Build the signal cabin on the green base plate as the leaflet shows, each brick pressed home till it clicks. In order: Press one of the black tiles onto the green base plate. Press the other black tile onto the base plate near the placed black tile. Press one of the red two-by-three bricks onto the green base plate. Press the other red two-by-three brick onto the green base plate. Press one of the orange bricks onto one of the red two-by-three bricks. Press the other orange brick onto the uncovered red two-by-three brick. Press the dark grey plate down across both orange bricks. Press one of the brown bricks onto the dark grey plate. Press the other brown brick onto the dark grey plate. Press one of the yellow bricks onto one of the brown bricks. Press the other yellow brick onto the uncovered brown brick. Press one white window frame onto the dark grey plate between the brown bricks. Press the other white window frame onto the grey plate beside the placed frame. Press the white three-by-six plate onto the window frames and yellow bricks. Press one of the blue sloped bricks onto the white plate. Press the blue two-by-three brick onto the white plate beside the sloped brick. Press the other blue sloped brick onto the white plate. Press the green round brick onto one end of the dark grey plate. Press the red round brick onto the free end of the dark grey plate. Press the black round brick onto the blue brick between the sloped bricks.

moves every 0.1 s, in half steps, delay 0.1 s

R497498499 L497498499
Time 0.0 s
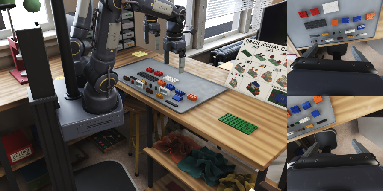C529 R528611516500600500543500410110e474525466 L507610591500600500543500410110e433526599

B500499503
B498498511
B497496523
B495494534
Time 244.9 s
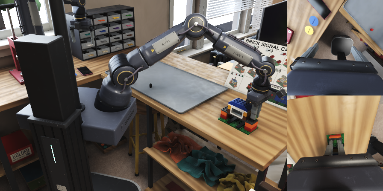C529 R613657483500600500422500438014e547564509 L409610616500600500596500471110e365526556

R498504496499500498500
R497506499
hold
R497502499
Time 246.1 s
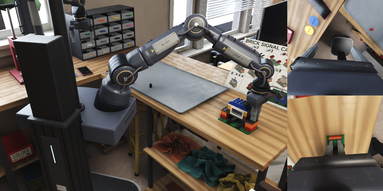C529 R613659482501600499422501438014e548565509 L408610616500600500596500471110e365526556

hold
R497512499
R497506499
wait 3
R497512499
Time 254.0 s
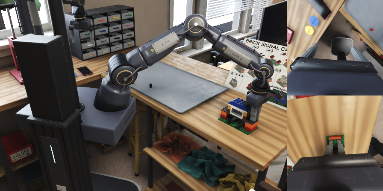C529 R613659482502600499421501438014e548566509 L408610616500600500596500471110e365525556

R497520499
R497510499
R497506499
hold
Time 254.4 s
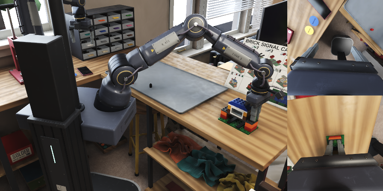C529 R613659482502600498422500438014e548565510 L408610616500600500596500471110e365526556

hold
hold
R499498498
hold
hold
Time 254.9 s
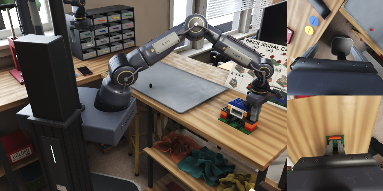C529 R613659482501600498422500438014e548565510 L409610616500600500596500471110e365526556

hold
R497498499500500500510
R497498499500500500507
hold
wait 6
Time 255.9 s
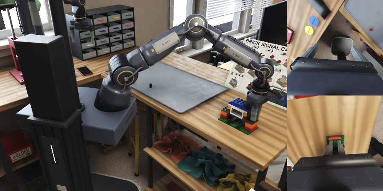C529 R613659482501600498422500438018e548565510 L409610616500600500596500471110e365526556

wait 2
R497496499
R497494499
R497484499
R497474499
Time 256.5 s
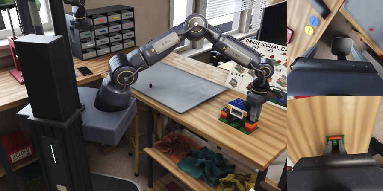C529 R613659482501600498422500438021e548565510 L409610616500600500596500471110e365526556

R497470499
R497476499
R497486499
hold
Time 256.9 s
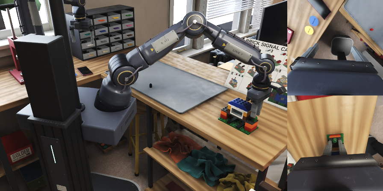C529 R613654482501600498421500438021e546563510 L409610616500600500596500471110e365526556

hold
R497498499500500500479
hold
hold
hold
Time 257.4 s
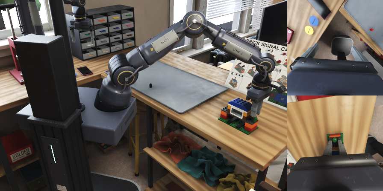C529 R613653482501600498421500438005e546562510 L409610616500600500596500471110e365526556

hold
R499500498503500501500
R499502498
R497506499503500501500
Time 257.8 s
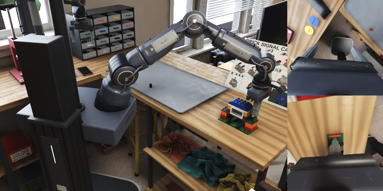C529 R613654482500600499421500438000e546563509 L409610616500600500596500471110e365526556

R498508501
R497514499
R499520498
R499530498
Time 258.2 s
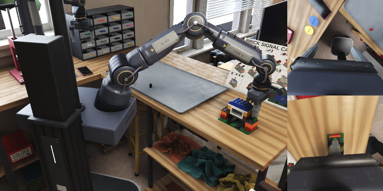C529 R613655483501600500422500438000e547564509 L408610616500600500596500471110e365525556

R497540499
R497542499
hold
R496528500
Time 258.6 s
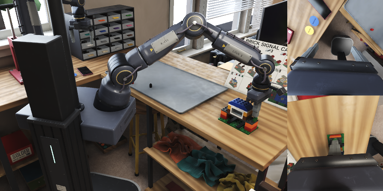C529 R613655482502600500422501438000e547564509 L408610616500600500596500471110e365525556

R496510500
R496498500
R495490498
R496488497
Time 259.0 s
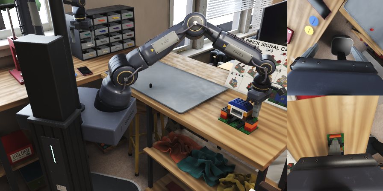C529 R613655482500600500422500438000e547564509 L409610616500600500596500471110e365526556

hold
R497494499
R497496499
hold
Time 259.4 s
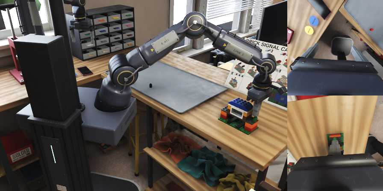C529 R613654482500600500422500438000e546563509 L409610616500600500596500471110e365526556

hold
R497502499
R497506499
R497508499
R499516498
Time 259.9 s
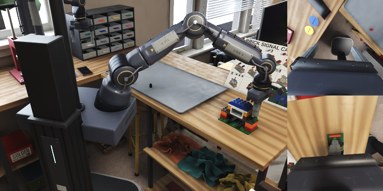C529 R613655482500600500422500438000e547563509 L409610616500600500596500471110e365526556

R499524498
R497536499
R497548499
R496552502
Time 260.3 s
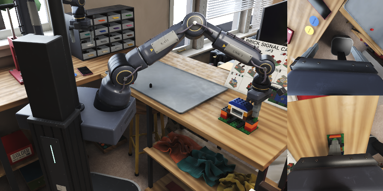C529 R613655482502600500422501438000e547564509 L408610616500600500596500471110e365525556

hold
R496536502
R497510499
R497498499
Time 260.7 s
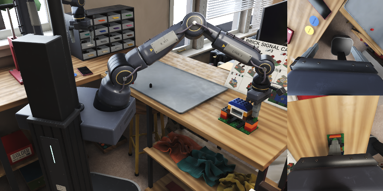C529 R613655482502600500422501438000e547564509 L408610616500600500596500471110e365525556

R497488499
R497486499
hold
hold
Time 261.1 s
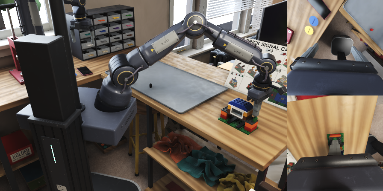C529 R613654482500600500421500438000e547563509 L409610616500600500596500471110e365526556

hold
R497498499500500500529
hold
hold
hold
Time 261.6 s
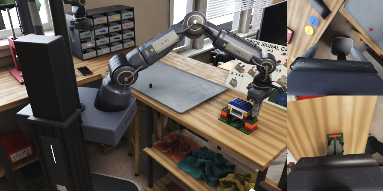C529 R613653482500600500422500438010e546563509 L409610616500600500596500471110e365526556

hold
hold
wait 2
R497502499504500503500
R499506498509500505500
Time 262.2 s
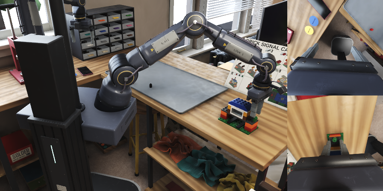C529 R613654483499600500422500438029e547563508 L409610616500600500596500471110e365526556

R499512498514500511500
R499516498520500515500
R499520498522500518500
R499518498521500516500
